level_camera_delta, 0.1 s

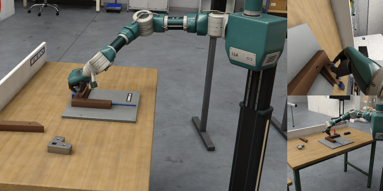R -266 720 1832, -1 83 56, -100 1 -3, 3, tips 15 34 124, 16 59 125, 7 45 62, -10 43 56, -22 42 51. Base. Camera 793, 2 37 93, 100 -5 0

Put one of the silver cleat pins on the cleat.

R500501500500500500497t500500500i500500500m500500501r500500500l500500500 B500500500
